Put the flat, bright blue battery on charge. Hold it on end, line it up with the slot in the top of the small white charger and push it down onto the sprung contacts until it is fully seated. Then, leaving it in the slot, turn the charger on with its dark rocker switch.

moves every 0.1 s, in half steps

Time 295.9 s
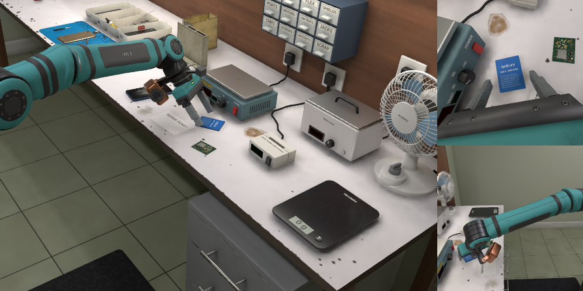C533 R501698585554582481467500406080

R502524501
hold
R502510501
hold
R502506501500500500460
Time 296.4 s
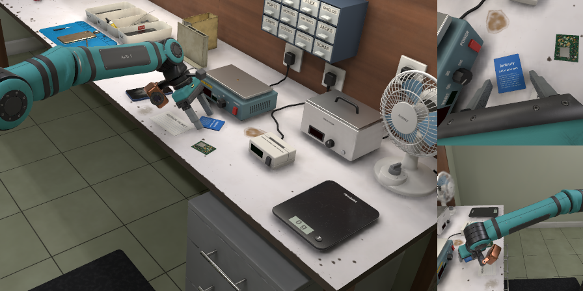C533 R501699585554582481467500406080

R502506501500500500460
R502506501500500500460
R503506502500500500460
R503506502502500501490
R503506502502500501490
R503506502500500500490
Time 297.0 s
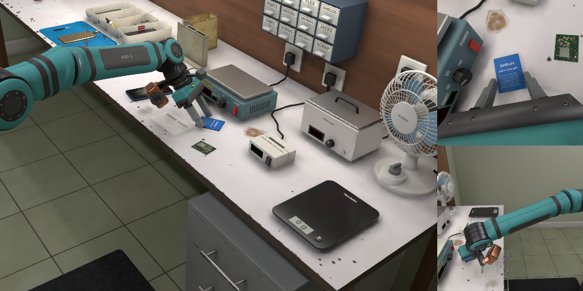C533 R501699585554582481467500406057

R502506501500500500500
hold
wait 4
R500494500
R501480496
R505454486506506499500
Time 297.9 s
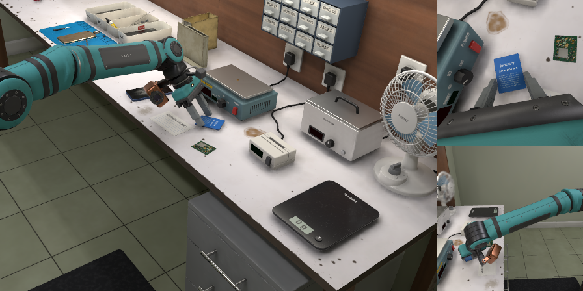C533 R501698585554582481467500406057

R513430475513512495500
R527414458533528489500
R541408446552542483500
R555412436567552482500
R562426434573558483500
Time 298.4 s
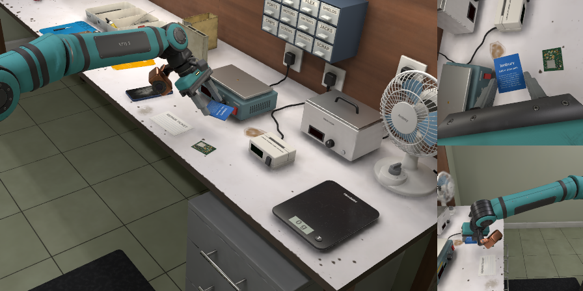C533 R507681576558581491447529420057

R566440434576558486500
R570450437580558488500
R570458440580558491500
R572464441582558495500
R572472443582556499500
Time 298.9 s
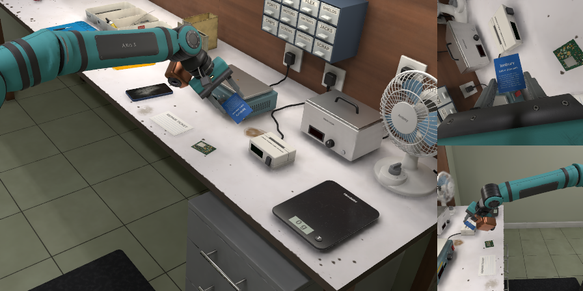C533 R521671563563577510428563473057

R573478446582556502500
R574482447583554505500
R575488450585552509500
R574490452585550512500
R574496455584550516500
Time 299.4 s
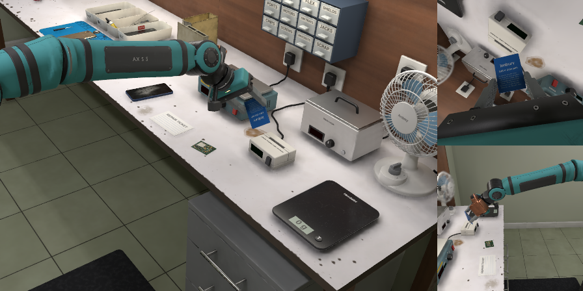C533 R535667553566569528426556536057

R575504457585548519500
R571510462583546522500
R565516468577540523500
R553520477568534522500
R542526486555528520500
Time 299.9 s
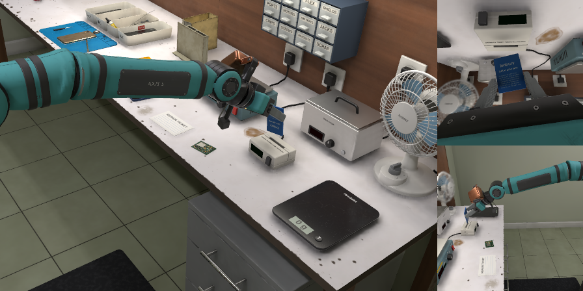C533 R547669546567560544437515576057

R530526492541520515500
R517522497526512509500
hold
hold
hold
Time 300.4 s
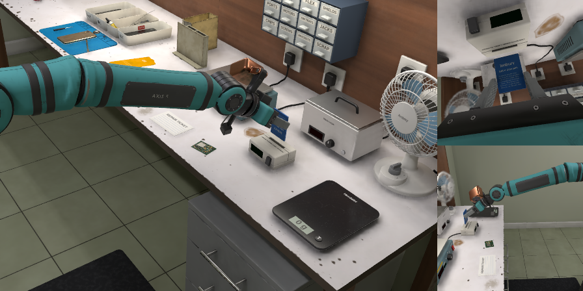C533 R550672546567557548442500582057

R503504502
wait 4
R500504503
hold
hold
R502512504
R503520502500500503500
R503526502
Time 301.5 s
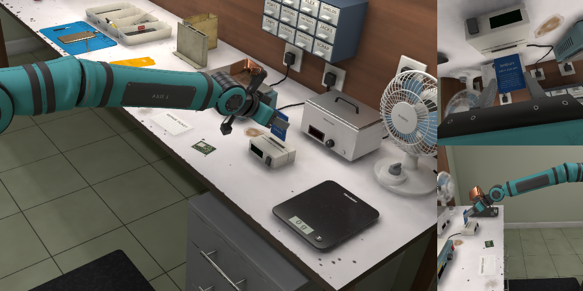C533 R550672546567557548442500582057

R503526502
R502522501
R502520501
R502522501
R502524501
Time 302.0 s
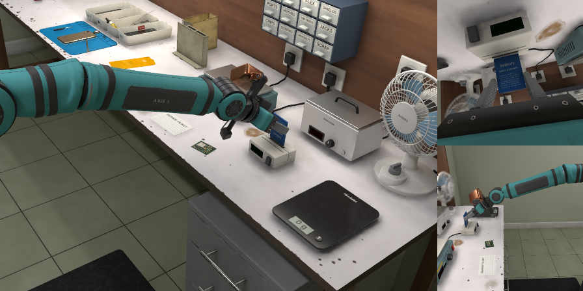C533 R550676546567557548442499582057

hold
R502514501
R502510501499500502500
hold
hold
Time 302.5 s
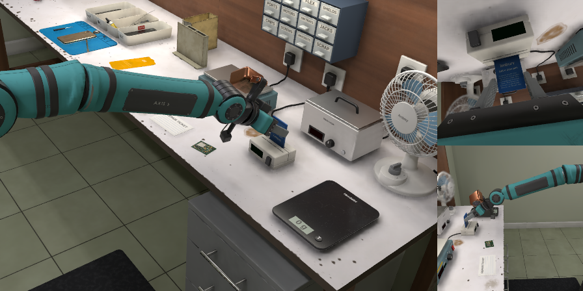C533 R550678546567557548442499582057

hold
R502514504
R502522504
R502530504
R500536503
R500536503
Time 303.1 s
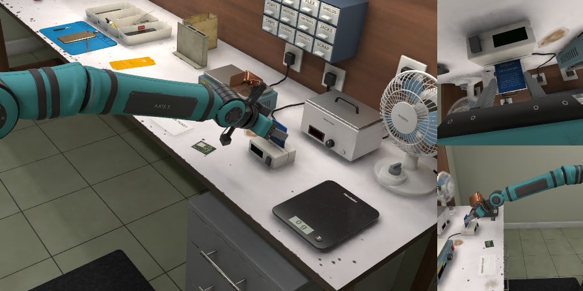C533 R550681546567557548442499582057

R502534504
R502528504
R502522504
hold
hold
R502510504
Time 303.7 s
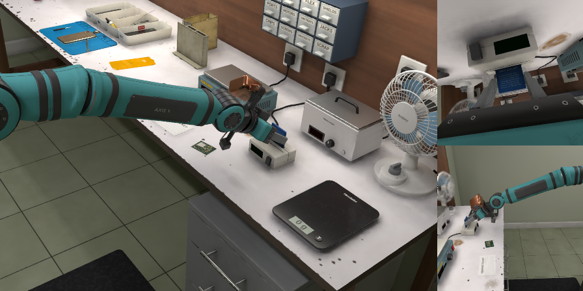C533 R550683546567557548442499582057

R502506504499500502540
R502504504499500502540
R502500501499500502540
R500498500499500502520
hold
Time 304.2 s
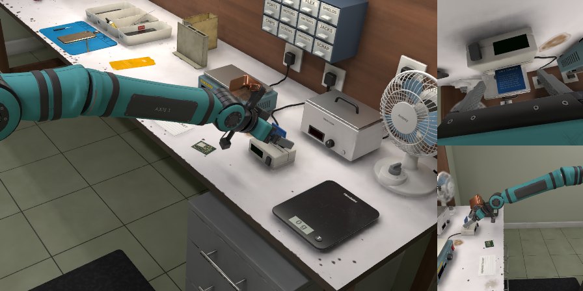C533 R550684546567558547442499582110

hold
R502504501502502501500
R500500500505512511500
R500496497508526520500
R502492494513546534500
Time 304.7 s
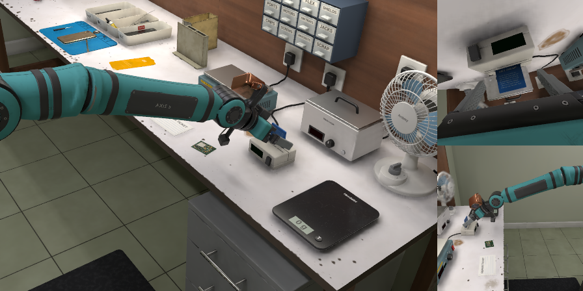C533 R550683546566561544449493586110

R503492490517562544500
R504496488519572553500
R506498485521578557500
R507502483520580558500
R507504483520580558500
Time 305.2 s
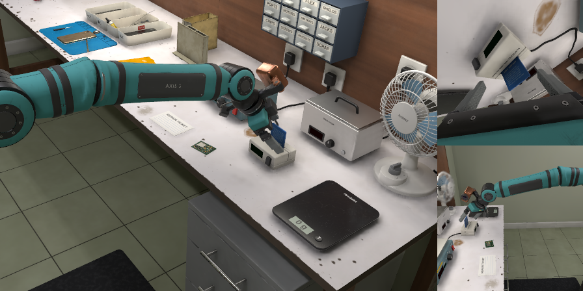C533 R550681543557579523501471596110

R506506485521580560500
R506508485521580560500
R509514484521580560500
R509520484520578558500
R509534484519568553500
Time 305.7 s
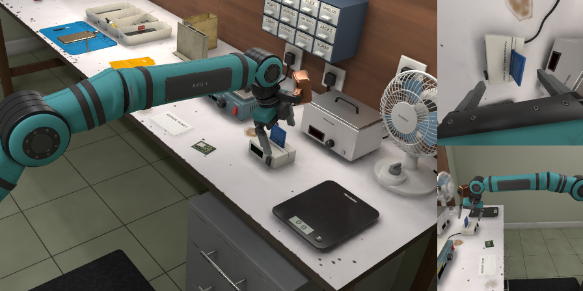C533 R552683539530595512561471574110

R509546484515558545500
R509558484511538530500
R508562489506522516500
R503556495
R504546498
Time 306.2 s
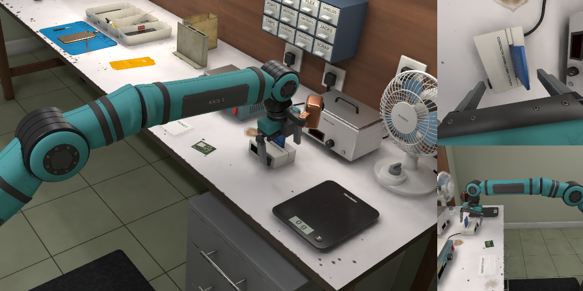C533 R553693537517598513580479557110

R503534500
hold
hold
hold
hold
R502506501499500502484
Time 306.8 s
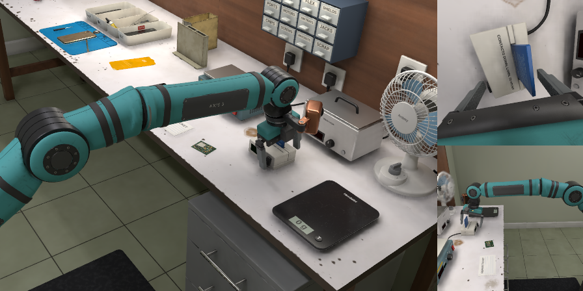C533 R553696536517598513580479556110

R502508501499500502467
hold
hold
hold
hold
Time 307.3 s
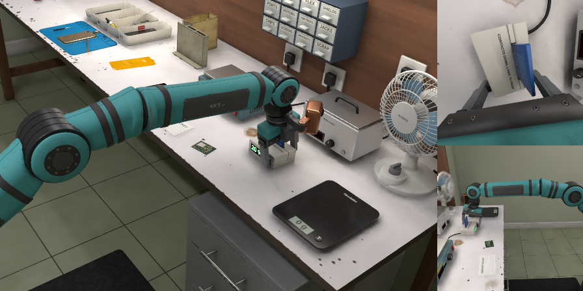C533 R553696536516598512580480557090

hold
R503508502501500498520
hold
hold
hold
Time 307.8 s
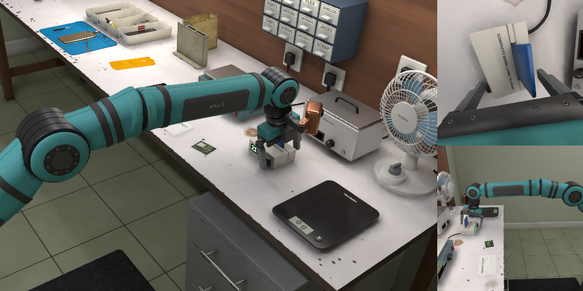C533 R553696537517598513580479556110

R500496500
R497482498
R489454492
R476422483
R461398472
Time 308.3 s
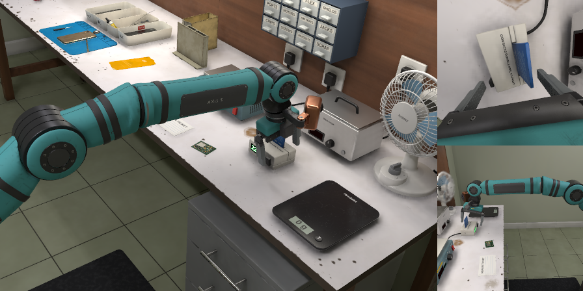C533 R551690535517598513580479556110

R446390462
R440402457
R440422457
R453450466
R472474480499500502500
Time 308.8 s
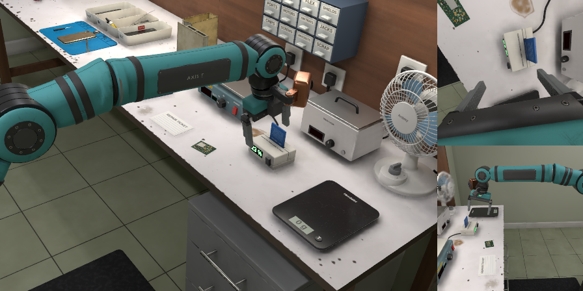C533 R540671527517598513580478556110

hold
hold
hold
hold
hold
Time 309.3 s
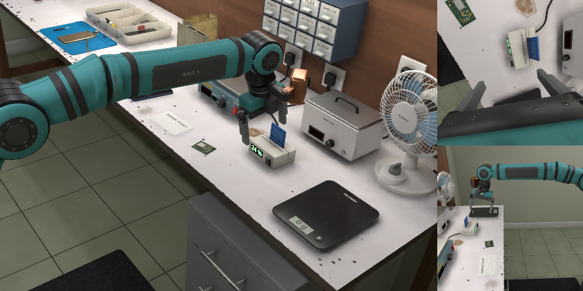C533 R539670526517598512580479557110

hold
hold
hold
hold
hold
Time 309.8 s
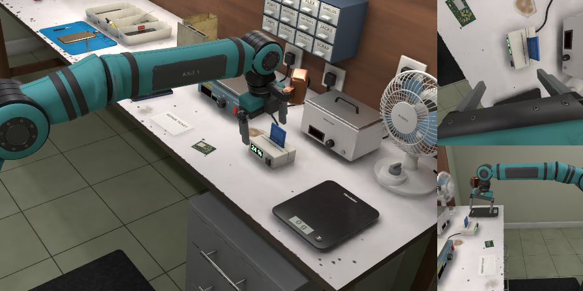C533 R539670526517598512580479557110

hold
hold
hold
hold
hold
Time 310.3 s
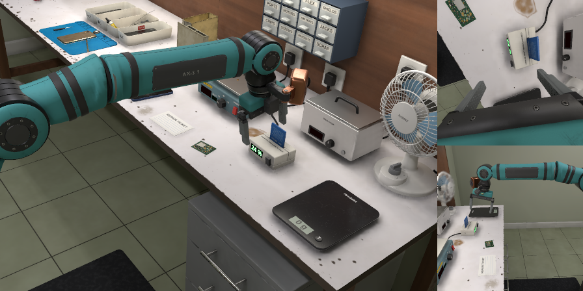C533 R539670526517598512580479557110

hold
hold
hold
hold
hold
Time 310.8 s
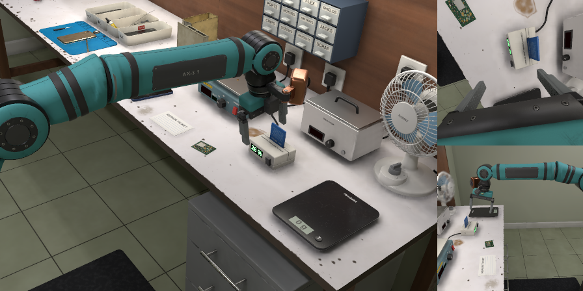C533 R539670526517598512580479557110

done
